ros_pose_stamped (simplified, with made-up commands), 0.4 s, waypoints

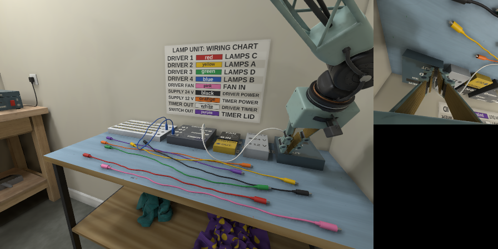R 836 -765 908, 58 15 -80, -25 97 0, 12. Camera 185 -648 1155, 89 36 -29, 38 -92 0
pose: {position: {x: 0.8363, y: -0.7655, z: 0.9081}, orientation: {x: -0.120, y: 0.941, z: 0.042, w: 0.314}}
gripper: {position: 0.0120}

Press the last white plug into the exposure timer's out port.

pose: {position: {x: 0.8366, y: -0.7653, z: 0.9078}, orientation: {x: -0.120, y: 0.941, z: 0.042, w: 0.315}}
gripper: {position: 0.0233}
